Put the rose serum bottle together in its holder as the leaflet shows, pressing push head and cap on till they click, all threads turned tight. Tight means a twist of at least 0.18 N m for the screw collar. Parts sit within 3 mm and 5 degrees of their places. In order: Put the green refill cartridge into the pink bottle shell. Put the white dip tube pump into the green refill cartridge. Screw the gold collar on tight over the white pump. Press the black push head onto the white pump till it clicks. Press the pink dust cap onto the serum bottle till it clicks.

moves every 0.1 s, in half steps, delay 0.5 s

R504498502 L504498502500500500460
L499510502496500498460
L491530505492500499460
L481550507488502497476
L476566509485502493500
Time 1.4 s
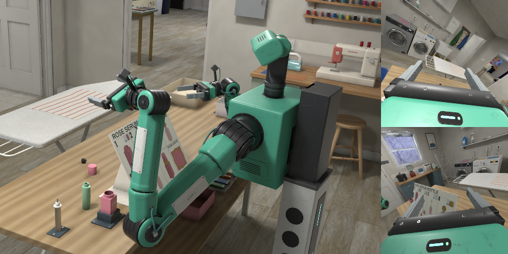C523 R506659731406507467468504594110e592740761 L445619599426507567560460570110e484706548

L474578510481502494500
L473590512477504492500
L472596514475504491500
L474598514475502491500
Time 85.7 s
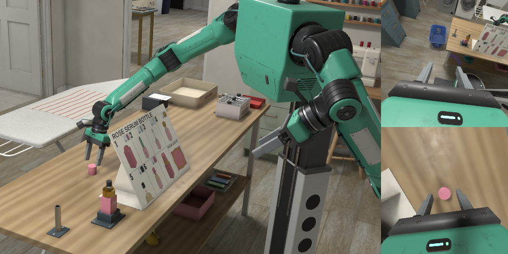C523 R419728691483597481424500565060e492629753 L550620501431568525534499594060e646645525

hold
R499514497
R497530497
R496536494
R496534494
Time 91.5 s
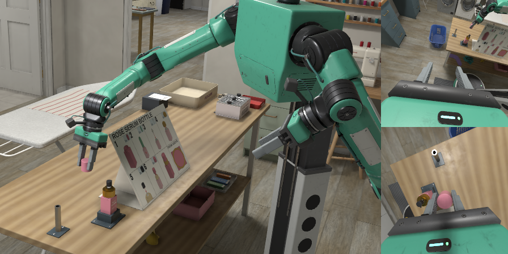C523 R428696614485597479418500557035e474628710 L550620501431568525534499594060e646645525

R536510488
R517512497
R506508501
hold
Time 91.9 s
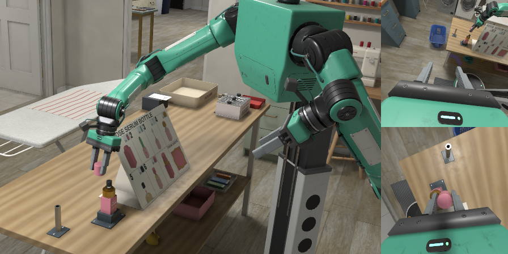C523 R442696608484596479418499557035e475631709 L550620501431568525534499594060e646645525

hold
hold
hold
R501502503
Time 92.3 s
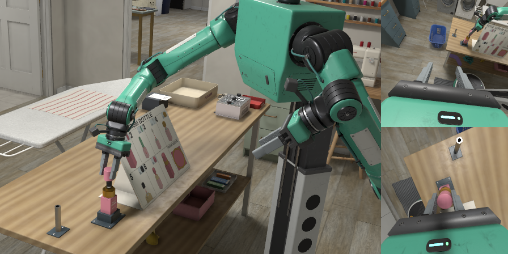C523 R447699606485597479418499557035e477633707 L550620501431568525534499594060e646645525

R501506503
R501514503
R501522503
R501524503
R501520503
R501514503
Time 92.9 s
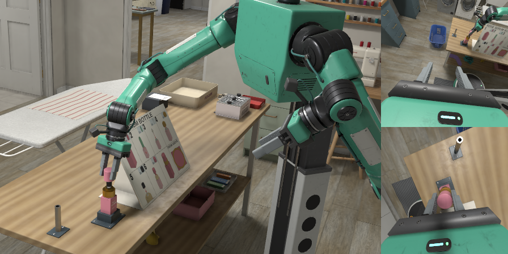C523 R447699605485597479418499557035e477634707 L550620501431568525534499594060e646645525

R501510503
R501510503
R501510503
R501512503
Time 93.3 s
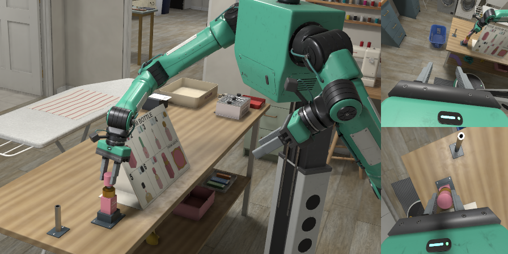C523 R447704605485597479418499557035e478636706 L550620501431568525534499594060e646645525

R501512503
hold
hold
hold
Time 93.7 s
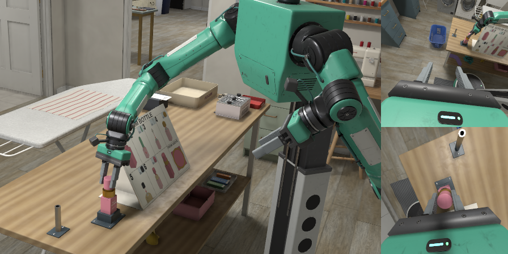C523 R447707605485597479418499557035e479636706 L550620501431568525534499594060e646645525

hold
hold
R503518503
R503524503
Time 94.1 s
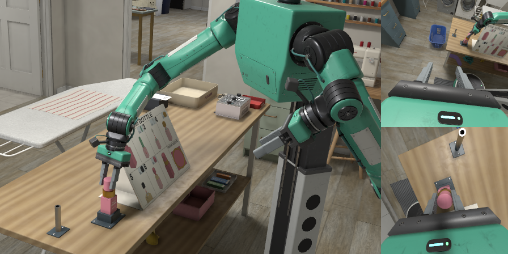C523 R447707605485596479418499557035e479636706 L551620501431568525534499594060e646645525

R503530503
R501532503
R501534503
hold
R502534505
R502534505
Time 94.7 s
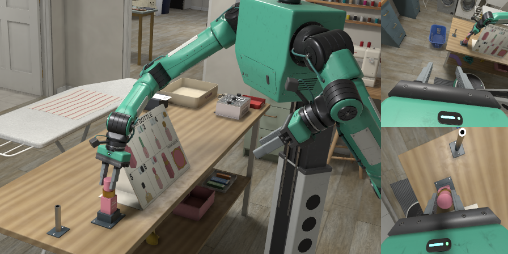C523 R447708605484596478418499557035e479637705 L551619501431567525534500594060e645645525

hold
hold
R502524505
R502512505
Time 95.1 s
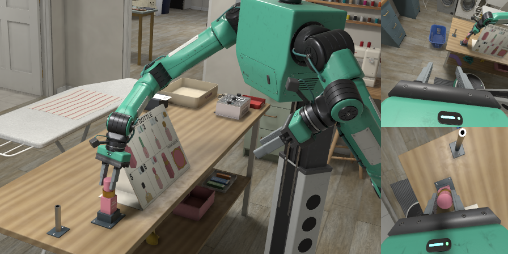C523 R447708605484596478418499557035e479637705 L551620501431567525534500594060e645645524

R502500505
R502490505
R501482503
R500480500
hold
R501494503
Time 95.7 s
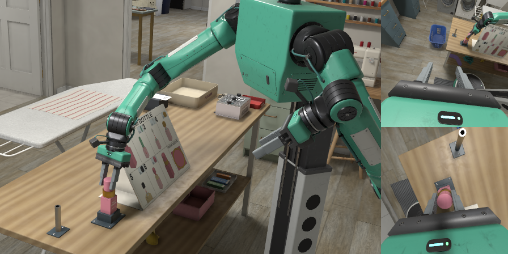C523 R447708605484596478417500557035e479637706 L550620501431568525534499594060e645645524

hold
hold
hold
R501498503
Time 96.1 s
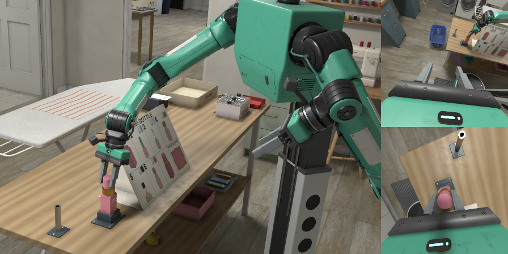C523 R447705605485597479418499557035e478636706 L550619501431568525534500594060e646645525

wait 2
R503504503
R504508506
R504510506
R502508505
R502504505
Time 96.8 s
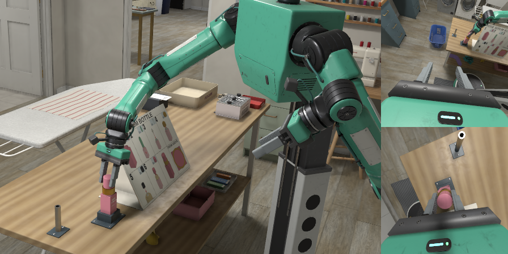C523 R447705605485597479418500557035e478636706 L550620501431568525534499594060e646645525

R503500503503500499525
hold
R501498503
hold
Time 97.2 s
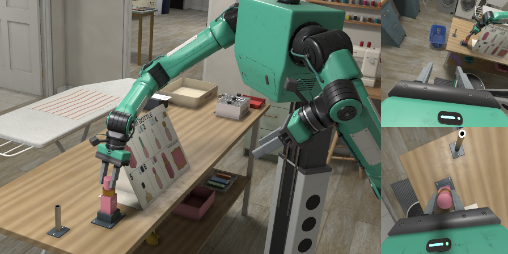C523 R447707605484596478417499556035e479637706 L550620501431568525534499594060e646645525

R501496503
R503484503
R504468506
R507450510
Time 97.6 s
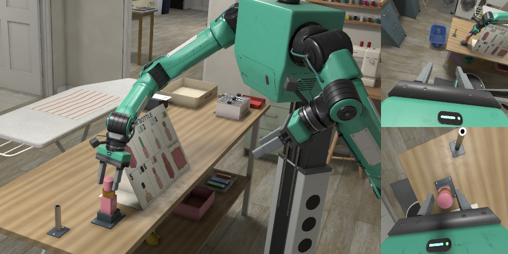C523 R447708606485597479417499556060e479637706 L550620501431568525534499594060e646645525

R508436512
R508430512
R508434512
R507448510
